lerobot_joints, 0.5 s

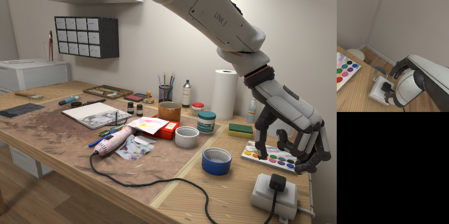R joints 55 49 60 -63 83 72, 380 -676 121, 0 -1 -100, -73 -69 0, 59, tips 21 26 177, 34 106 178, 9 107 178, -14 57 94, -30 56 85. Torso joints 435. Camera 23 -292 392, 90 -25 -35, -25 -97 4
{"j1.pos": 54.7, "j2.pos": 48.9, "j3.pos": 60.0, "j4.pos": -63.2, "j5.pos": 82.7, "j6.pos": 71.9, "grip.pos": 44, "thumb_x.pos": 21.3, "thumb_y.pos": 26.1, "thumb_z.pos": 176.6, "index_x.pos": 33.5, "index_y.pos": 106.5, "index_z.pos": 177.8, "middle_x.pos": 8.7, "middle_y.pos": 107.0, "middle_z.pos": 177.8, "ring_x.pos": -14.2, "ring_y.pos": 57.2, "ring_z.pos": 94.2, "little_x.pos": -30.0, "little_y.pos": 55.6, "little_z.pos": 84.8, "t1.pos": 434.6}

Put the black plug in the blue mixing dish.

{"j1.pos": 55.2, "j2.pos": 48.8, "j3.pos": 63.0, "j4.pos": -62.6, "j5.pos": 78.8, "j6.pos": 74.0, "grip.pos": 29, "thumb_x.pos": 21.8, "thumb_y.pos": 36.4, "thumb_z.pos": 175.1, "index_x.pos": 33.0, "index_y.pos": 100.7, "index_z.pos": 177.3, "middle_x.pos": 8.7, "middle_y.pos": 100.7, "middle_z.pos": 176.7, "ring_x.pos": -14.2, "ring_y.pos": 57.2, "ring_z.pos": 92.2, "little_x.pos": -29.8, "little_y.pos": 55.6, "little_z.pos": 83.4, "t1.pos": 434.5}
